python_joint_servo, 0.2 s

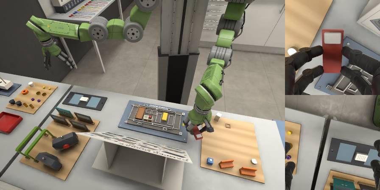R joints 90 27 54 22 134 129 -46, 80 -754 203, 0 0 -100, 0 100 0, 126, tips 18 -74 147, 18 74 147, -18 74 147, -18 -74 147. L joints -26 -4 50 61 130 134 -101, 472 4 100, 0 0 -100, 22 -98 0, 26, tips 18 20 146, 18 -22 146, -18 -21 146, -18 21 147. Torso joints 827. Base. Camera 853 -200 776, -67 -5 -74, -1 100 -6
right.servo_j([1.573, 0.466, 0.946, 0.389, 2.334, 2.252, -0.811])
right.gripper.move(0.126)
right.move_thumb(0.018, -0.074, 0.147)
right.move_index(0.018, 0.074, 0.147)
right.move_middle(-0.018, 0.074, 0.147)
right.move_ring(-0.018, -0.074, 0.147)
left.servo_j([-0.456, -0.078, 0.868, 1.057, 2.274, 2.340, -1.765])
left.gripper.move(0.026)
left.move_thumb(0.018, 0.020, 0.146)
left.move_index(0.018, -0.022, 0.146)
left.move_middle(-0.018, -0.021, 0.146)
left.move_ring(-0.018, 0.021, 0.147)
torso.move(0.827)
base.move(0.000, 0.000, 0.000)

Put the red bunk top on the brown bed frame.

right.servo_j([1.573, 0.465, 0.948, 0.390, 2.334, 2.253, -0.812])
left.servo_j([-0.578, -0.078, 0.868, 1.062, 2.268, 2.348, -1.735])
left.gripper.move(0.011)
left.move_thumb(0.018, 0.011, 0.143)
left.move_index(0.018, -0.009, 0.142)
left.move_middle(-0.018, -0.009, 0.142)
left.move_ring(-0.018, 0.008, 0.142)
